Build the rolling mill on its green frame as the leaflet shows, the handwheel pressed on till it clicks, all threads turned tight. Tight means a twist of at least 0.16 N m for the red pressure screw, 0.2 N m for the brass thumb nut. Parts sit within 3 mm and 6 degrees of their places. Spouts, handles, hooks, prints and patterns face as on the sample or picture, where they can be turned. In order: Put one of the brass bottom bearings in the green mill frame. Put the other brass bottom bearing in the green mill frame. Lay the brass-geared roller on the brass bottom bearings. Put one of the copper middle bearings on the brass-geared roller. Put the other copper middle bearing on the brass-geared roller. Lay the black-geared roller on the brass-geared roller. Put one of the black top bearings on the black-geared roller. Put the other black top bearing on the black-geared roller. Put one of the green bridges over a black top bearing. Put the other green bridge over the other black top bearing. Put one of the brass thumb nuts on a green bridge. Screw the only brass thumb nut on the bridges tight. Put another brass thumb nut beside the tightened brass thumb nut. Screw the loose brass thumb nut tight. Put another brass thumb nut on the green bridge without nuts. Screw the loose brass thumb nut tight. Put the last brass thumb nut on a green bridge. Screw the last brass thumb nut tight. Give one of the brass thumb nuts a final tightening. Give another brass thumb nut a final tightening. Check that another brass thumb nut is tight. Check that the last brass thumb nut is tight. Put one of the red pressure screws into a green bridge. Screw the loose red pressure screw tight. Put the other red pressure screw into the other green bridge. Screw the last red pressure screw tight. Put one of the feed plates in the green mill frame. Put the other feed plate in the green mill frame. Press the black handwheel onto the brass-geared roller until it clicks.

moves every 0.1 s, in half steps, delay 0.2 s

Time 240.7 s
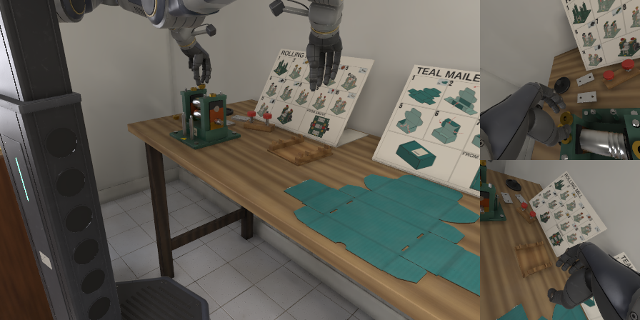C524 R545540460500600500527500596044t515517624i522576626m504576626r487576621l473578609e510483363 L466556548501600500484500401030t515476624i524430625m506431625r490460566l479461560e395485560

L496512499499454502500e545504489
L496508499501478502500e525498493
L496502499500492500500e508498498
hold
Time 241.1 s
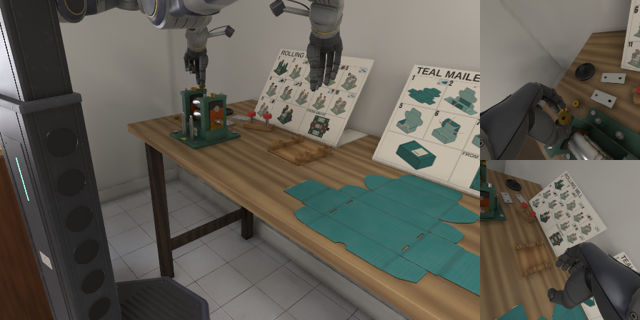C524 R545540460500600500527500596044t515517624i522576626m504576626r487576621l473578609e510483363 L466557547500600501523501403030t515476624i524430625m506431625r490460566l479461560e406488558

hold
Lt500496500i500505500m500504500
hold
Li500505500m500504500
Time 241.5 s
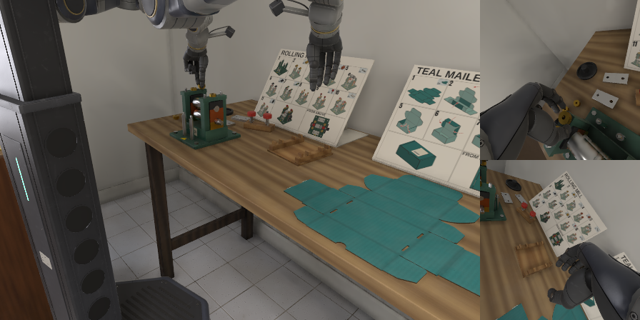C524 R545540460500600500527500596044t515517624i522576626m504576626r487576621l473578609e510483363 L466557547500600500524500403028t516475624i524432625m506432625r490460566l479461560e406487558

Lt499497500i500505500m500504500
Lt499501500i500506500m500504500
Li500500499m500504500
L498500499t500497500i499503499m500501500
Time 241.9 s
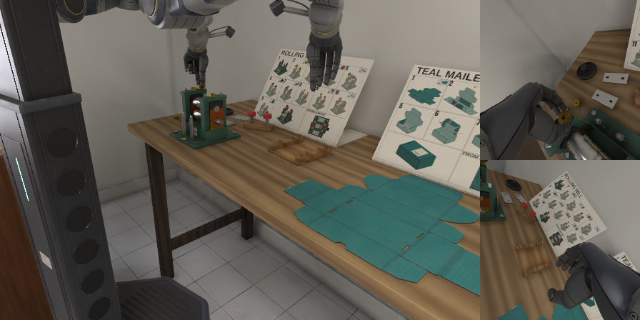C524 R545540460500600500527500596044t515517624i522576626m504576626r487576621l473578609e510483363 L466557547500600500523500403021t515472624i524437626m506437625r490460566l479461560e406487558

Lt501491498i499505498m500502498r500500498l500499498
Lt501487497i499508498m500504498r500500497l501500497
Lt501491497i499506498l501499497
L498500499500502500500t501491498i499507499r500500497l501499497
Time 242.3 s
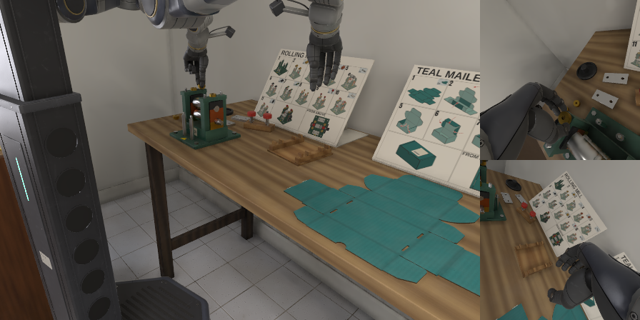C524 R545540460500600500527500596044t515517624i522576626m504576626r487576621l473578609e510483363 L466557547500600500523500403019t515471624i524437625m506437625r490460564l479461558e406487558

L498500501500506500500t501492498r500500497
L498500501500510500500r500500497l500500498
L498500499500522500500r500500497l500500498
L498500499499538498500
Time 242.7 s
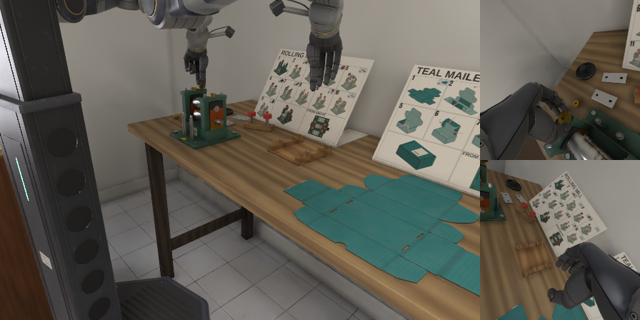C524 R545540460500600500527500596044t515517624i522576626m504576626r487576621l473578609e510483363 L466557547500600500519500402018t515471624i524438626m506438625r490460561l479460555e406487558

L498500501499566498500t500491498i498506498r500499497l500499498e439480512
L498500501500592500500e415470510
L498500499500602500500
L496500499500602500500t501490498i499506498r499499499l500499499e392482501
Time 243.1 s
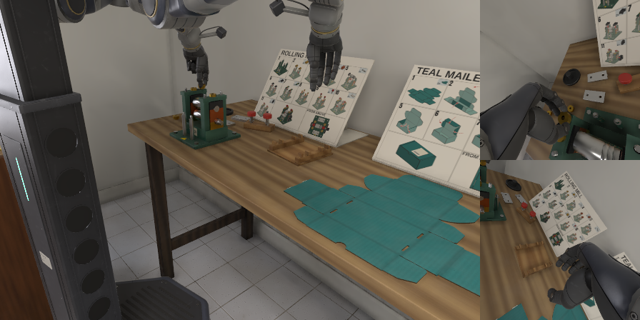C524 R545540460500600500527500596044t515517624i522576626m504576626r487576621l473578609e510483363 L466557548500600500481500402018t515471624i524438626m506438625r490459558l479459552e399485559

L496500499499598498500t501489497i499507497e403478491
L496502499499592498500t500487496i499508497m500505498
L498500499500578500500i499509497r500499499e443494490
L498500499498564501500e463506494
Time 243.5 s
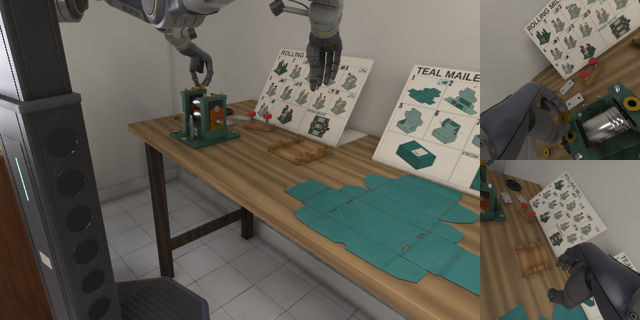C524 R545540460500600500527500596044t515517624i522576626m504576626r487576621l473578609e510483363 L466558547500600500414500448018t516470624i524437625m506438625r490458557l478458551e373478559

L498500499498556499500r500499499
L498500501499556498500
L496500501500556500500t500493498i498506498m500504499e486528502
L498500501500558500500t500492498i498507498
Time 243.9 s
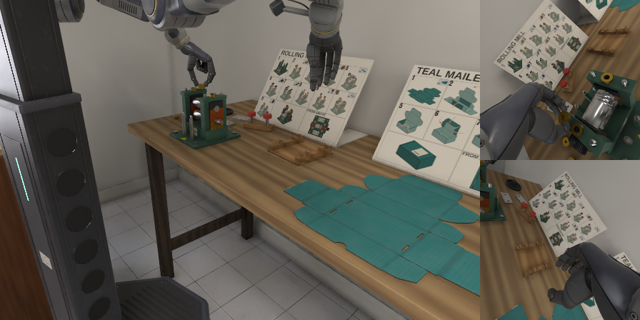C524 R545540460500600500527500596044t515517624i522576626m504576626r487576621l473578609e510483363 L466558547500600500401500486017t515470624i524438625m506437625r490457556l478458551e368479558

L498500501499558498500t500490498i498508498e492566507
L496500499499568498500t500487497i499509497m500505498
L498500499502582499500
L498500499502594499500t500488497e560550511
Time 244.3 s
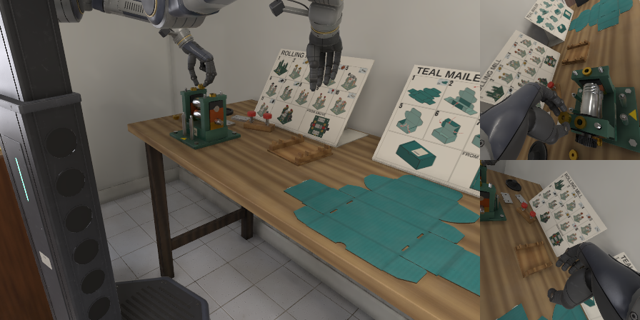C524 R545540460500600500527500596044t515517624i522576626m504576626r487576621l473578609e510483363 L466557547500600499407500536017t515470624i524438626m506438625r490457556l478458551e366492559

L498500501500600500500t500492498i498507498m500504499
L498500501500604500500t500491498e596518507
L498500499502604499500t500489497i498508498m500505498
L498500499502604499500t500488496i499509497e609494495
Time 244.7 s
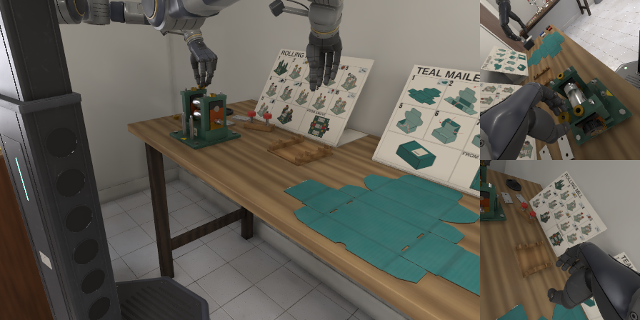C524 R545540460500600500527500596044t515517624i522576626m504576626r487576621l473578609e510483363 L466557547500600499455501589018t515470624i524438626m506437625r490457556l478458551e382501561

L498502501502604499500
L498500501502598501500e597482482
L498500499502582501500t500488497
L498500501502560501500
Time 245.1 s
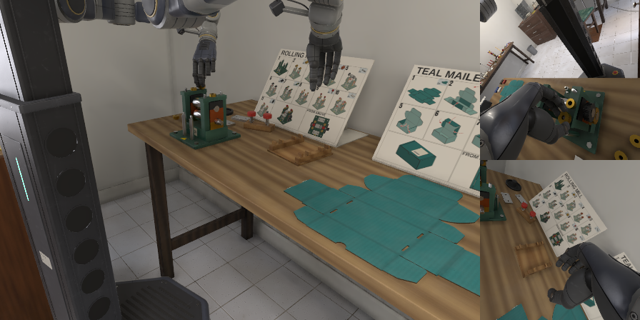C524 R545540460500600500527500596044t515517624i522576626m504576626r487576621l473578609e510483363 L466557547501600499529501596017t515470624i525439625m506438625r490457556l478458551e403499559

L498500501502530499500
L498500501502508499500
hold
Lt499492498i498506498m500503499
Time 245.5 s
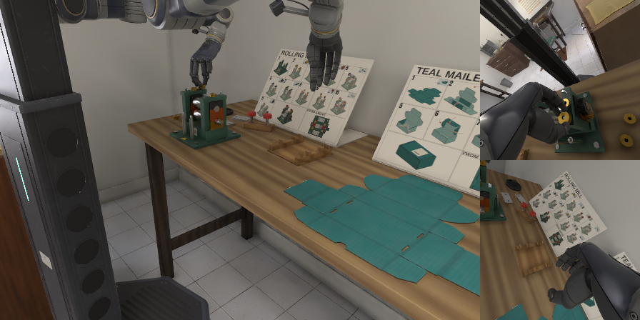C524 R545540460500600500527500596044t515517624i522576626m504576626r487576621l473578609e510483363 L466557547500600499554500584017t515470624i525439625m506438625r490457556l478458551e410498557

Lm500502499
Lt499491498i498507498m500503499
Lt500489497m500504498
Lt500488496i498509497m500505498e499518498
L498500499t500488497e499526498
L498498499500498500500t500495499i499505499m500503499e499522498
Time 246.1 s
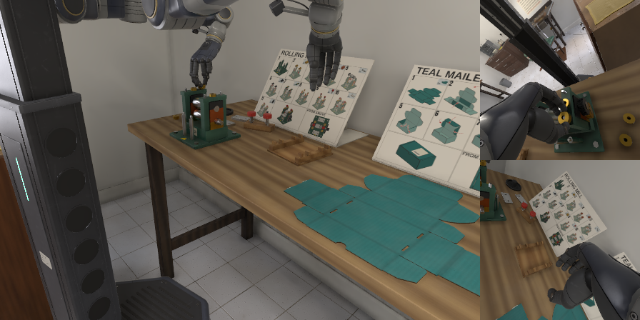C524 R545540460500600500527500596044t515517624i522576626m504576626r487576621l473578609e510483363 L466557547500600500554500584017t515470624i524438625m506438625r490457556l478458551e410500557

L498494499500494500500t500501500i501500500m500500501
L498492499500486500500t500502500i500498500m500498500
L498492499500474500500t500504500i500497500m500496500
L496496499500450500500t500505500i500493500m500494500r500500501l500500501
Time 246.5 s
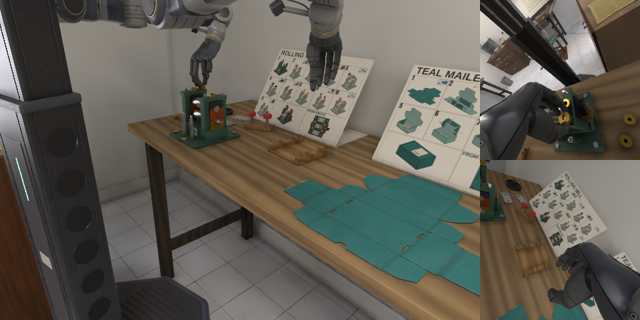C524 R545540460500600500527500596044t515517624i522576626m504576626r487576621l473578609e510483363 L466556547500600500549500587018t515471624i524437625m506437625r490457556l478458551e408502557

L496498501500420500500i500494500m500495500r500502504l501502503e434514516
L496498499500402500500r500501503l500501503
L496498499500396500500m500498500r500502506l500502505e398520509
L496500499499396498500t500501501l500501503
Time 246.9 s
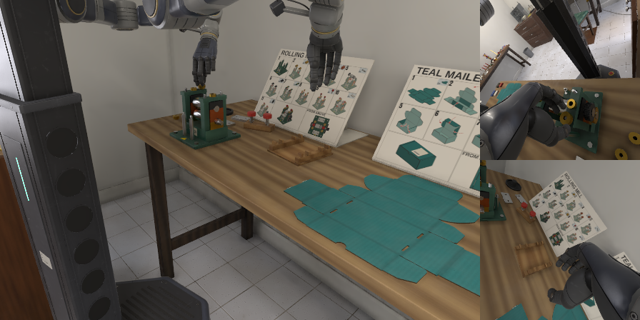C524 R545540460500600500527500596044t515517624i522576626m504576626r487576621l473578609e510483363 L466556547499600500497500600029t515475624i524431625m506431625r490459559l478460554e395506560

L498500499499396498500r500500504l500500503e396512495
L498498499500396500500r500500502l501500502
L498498499500398500500r500500502e417486489
L498500499499404498500r500500502
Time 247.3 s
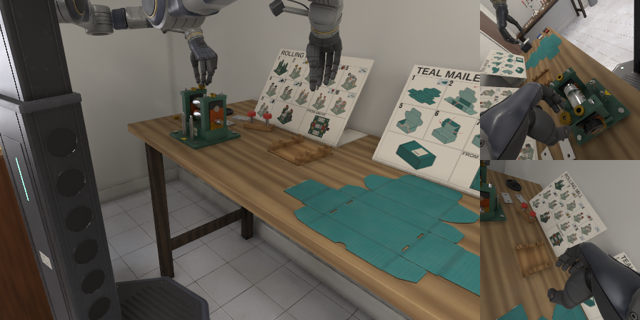C524 R545540460500600500527500596044t515517624i522576626m504576626r487576621l473578609e510483363 L466556548499600500427499568031t514476625i524430625m506430625r490459564l478460558e373508560

L499498498499418498500l500500501
L499498498499428498500r500500501e479454498
L499500498500430500500e492434502
L498500499500430500500
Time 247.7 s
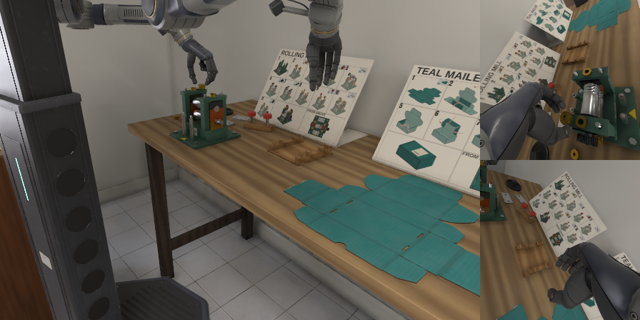C524 R545540460500600500527500596044t515517624i522576626m504576626r487576621l473578609e510483363 L466556548500600500401500511031t515476625i524430625m506430625r490460566l478461559e363500558

L497500497500430500500
L498500499500424500500
L500498500500416500500
L501496502499408498500e577516513
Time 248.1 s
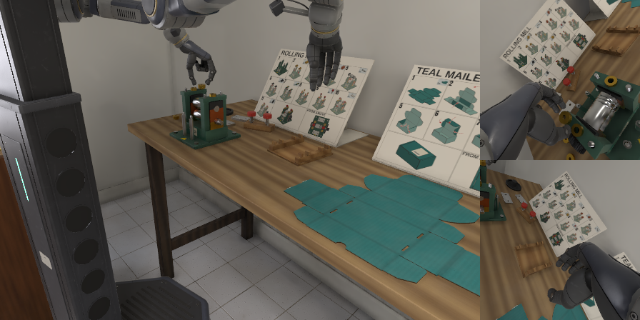C524 R545540460500600500527500596044t515517624i522576626m504576626r487576621l473578609e510483363 L465556547499600500409499459031t515476625i524430625m506430625r490460566l478461559e366494559

L501498502502400499500
L500500500500396500500e614514506
L500498500500394500500
L498500499501400502500e611494488
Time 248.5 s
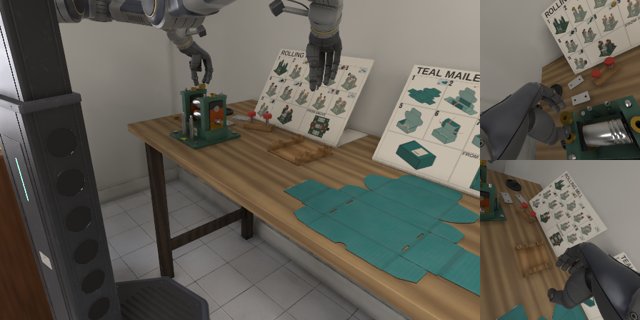C524 R545540460500600500527500596044t515517624i522576626m504576626r487576621l473578609e510483363 L466556547501600499460500409031t515476625i524430625m506430625r490460566l478461559e386498561

L495508497501426502500e585472485
L496510499501454502500e551476489
L496506499501478502500e522492496
hold
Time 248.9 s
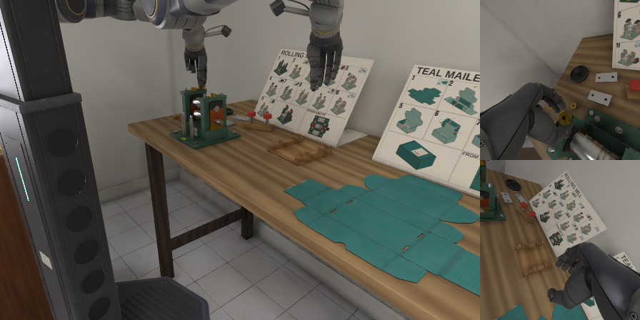C524 R545540460500600500527500596044t515517624i522576626m504576626r487576621l473578609e510483363 L466557547500600500512500401031t515476625i524430625m506430625r490460566l478461559e401496560

hold
L498500499
hold
Lt500498500i500501500
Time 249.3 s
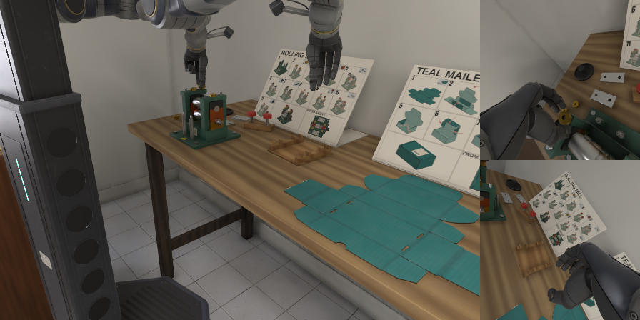C524 R545540460500600500527500596044t515517624i522576626m504576626r487576621l473578609e510483363 L465558547500600501518501402031t515476625i524430625m506430625r490460566l478461559e404495559

Lt500494500i500505500m500504500
Lt500494500i500505500
Lt500494500i500506500m500504500
Lt500499499i500506500m500504500
Li500501499m500504500
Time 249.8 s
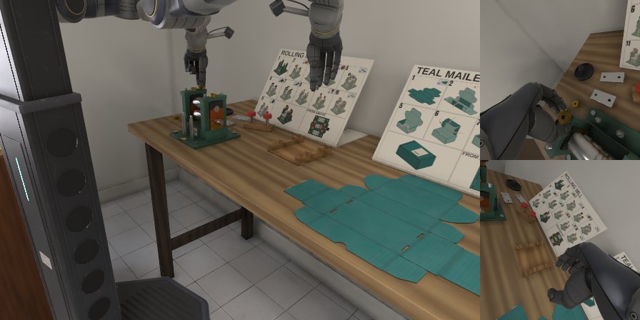C524 R545540460500600500527500596044t515517624i522576626m504576626r487576621l473578609e510483363 L466558547500600501518501402024t515472625i524434626m506433625r490460566l478461559e404495559

Li499500499m500505500
Lt501496499i499504499m500500499
Lt501490498i499507499m500501499r500500498l501500499
Lm500502499r500500497l501500497
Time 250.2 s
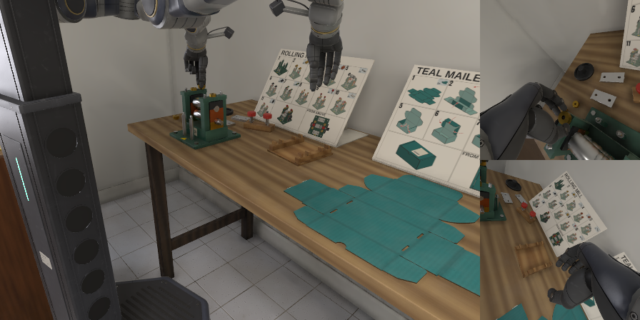C524 R545540460500600500527500596044t515517624i522576626m504576626r487576621l473578609e510483363 L466558547500600501518501402021t514473624i524436625m506437626r490460566l478461559e404495559

Lt501492498i499505499r500500497
L498500501499502498500t501492498i499506498m500503499r500500497l500500498
L498500501499506498500t501490498i499507498r500500497l500500498e496484499
L498500499500516500500m500504498r500500497l501499498e488480503
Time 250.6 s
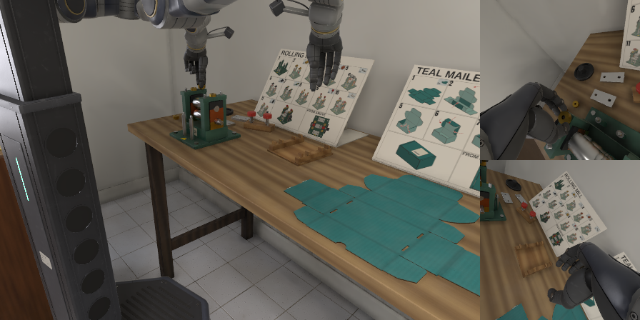C524 R545540460500600500527500596044t515517624i522576626m504576626r487576621l473578609e510483363 L466558547500600501517501402019t515471624i524437626m506436625r490460563l479460556e404495559

L498500499500528500500r500500497l501499498
L498500501498552501500m500503499r500499497l500499498e453480510
L498500501498580501500l500500498
L498500501499596498500e398476509
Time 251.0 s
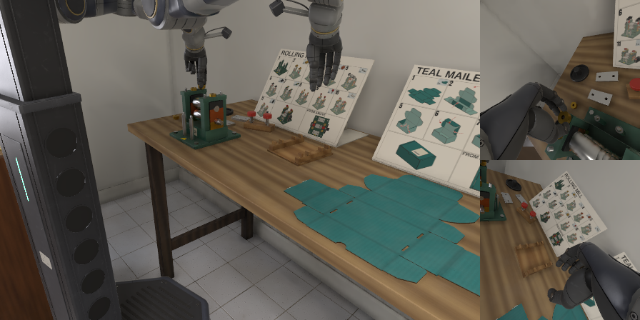C524 R545540460500600500527500596044t515517624i522576626m504576626r487576621l473578609e510483363 L466558547500600500500500400018t515471624i524437626m506437625r490460560l479460554e398491560

L498500499499600498500t500488497m500504499r500499498l500499498
L498500499499598498500t500487496i499507498e398480493
L498500499499594498500t500486496i499508498m500505498
L498500499500586500500r499499499e438472487
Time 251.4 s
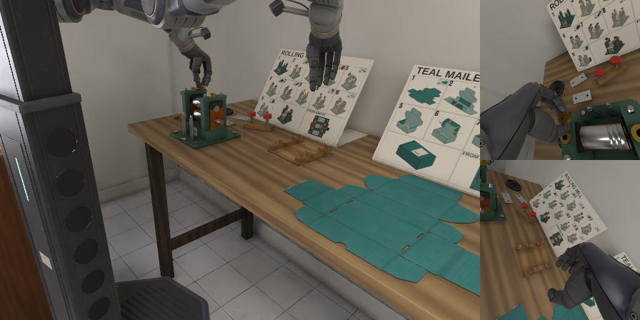C524 R545540460500600500527500596044t515517624i522576626m504576626r487576621l473578609e510483363 L466558547500600500435499424018t515470624i524438625m506437625r490459557l479459551e377486561

L498500499500572500500m500506498
L498500501499560498500r499499499
L498500501499556498500
L498500501499558498500e490524501
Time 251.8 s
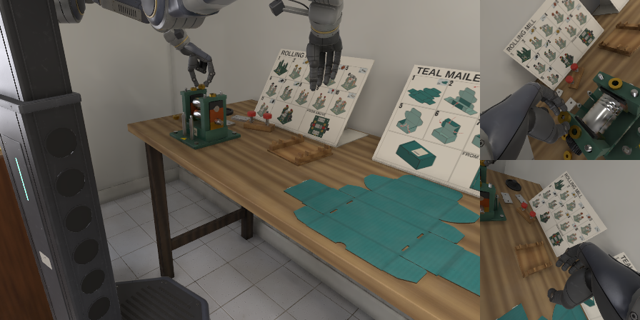C524 R545540460500600500527500596044t515517624i522576626m504576626r487576621l473578609e510483363 L466558547499600500403499474017t515470624i525438626m506437625r490458556l478458551e367481558

L498500501500560500500e491544505
L498500501500560500500
L500500500499568498500e509570508
L498500499500582500500
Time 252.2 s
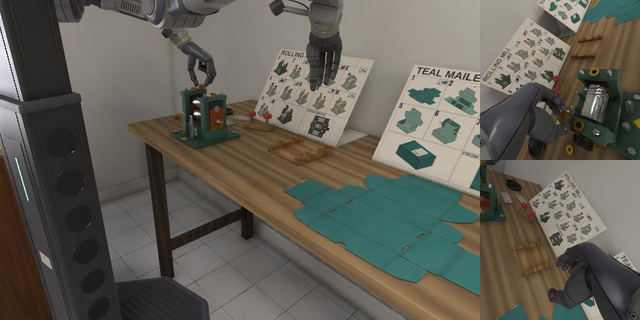C524 R545540460500600500527500596044t515517624i522576626m504576626r487576621l473578609e510483363 L466558547500600500402500517017t515470624i525438626m506437625r490457556l478458551e365490559

L498500499502594499500e562552511
L498500499500602500500
L498500499500604500500e594514508
L498500499502602499500
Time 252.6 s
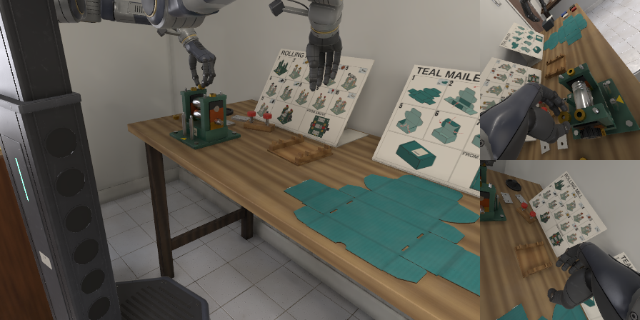C524 R545540460500600500527500596044t515517624i522576626m504576626r487576621l473578609e510483363 L466558548500600500431500572017t516470624i525438626m506438625r490457556l478458551e377501561

L498500499502602499500e607494495
L498500499500604500500t497487496
L498500499500598500500e597488482
L498500499500582500500
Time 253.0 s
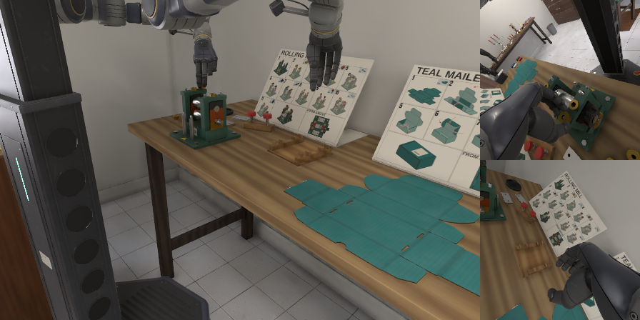C524 R545540460500600500527500596044t515517624i522576626m504576626r487576621l473578609e510483363 L466558547501600500501500600017t517470624i525437626m506438625r490457556l478458551e398500560

L499502498502562499500t494493498i499504499m500501500r500500501
L498506501502532501500t500499500r500500502l501501502
Lt500497499
hold
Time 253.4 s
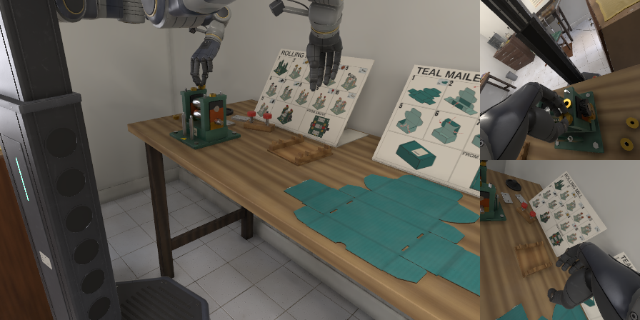C524 R545540460500600500527500596044t515517624i522576626m504576626r487576621l473578609e510483363 L466557547500600499553500585010t516465623i524441625m506439624r490458556l478458551e410498557

Lt500495499i499504499m500501499
hold
Lt499500500i500500499m500498500r500500502l500500502
Lt499508501i500493500m500494501r501503504l500501503
Lt499511501i500490500m501492501r500501504
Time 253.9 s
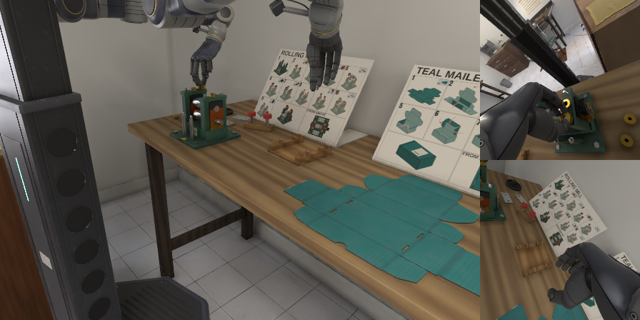C524 R545540460500600500527500596044t515517624i522576626m504576626r487576621l473578609e510483363 L466557547500600499554501584010t516464623i524440625m506439624r490458558l479459553e410498557

Lt499513502i500491501
Lt499514502m500497500r500500502l500500502
Lt499515502i500499500r500500502
Lt499516503r500500502l500500502
